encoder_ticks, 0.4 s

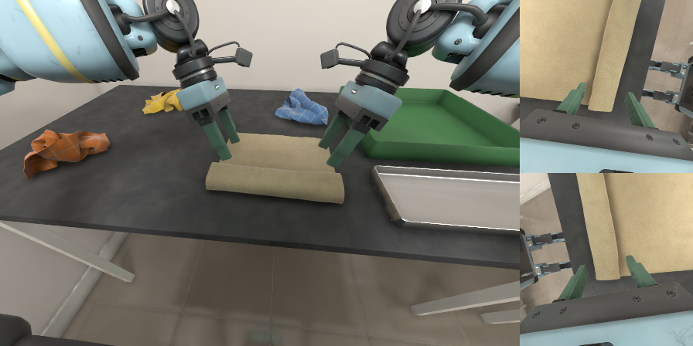R joints 150 32 -99 87 -50 85 -34, 538 -103 97, -21 34 -92, 98 0 -22, 70. L joints 149 32 -98 87 -51 84 -34, 538 100 96, -20 -35 -92, -98 0 21, 70. Torso joints 216. Base. Head 6 46. Camera 252 8 314, 69 7 -72, 10 -100 0
3756,2413,921,3034,1478,3012,1656,70,3749,2412,930,3035,1471,3009,1661,70,216,0,0,2048,2113,2570

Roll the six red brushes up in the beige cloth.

3787,2462,928,3219,1330,2881,1753,73,3791,2459,922,3220,1330,2865,1757,73,217,0,0,2048,2113,2570
